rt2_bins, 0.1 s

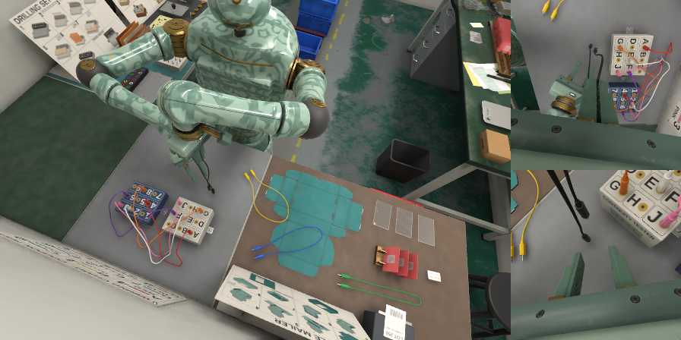R 474 -4 91, 34 52 -79, 84 -55 0, 34. L 507 50 319, 0 0 -100, 98 -21 0, 2. Base. Camera 761 273 875, -44 -11 -89, -36 93 6

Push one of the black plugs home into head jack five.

0 129 137 120 130 126 128 176 128 128 128 128 128 128 255 128 128 128
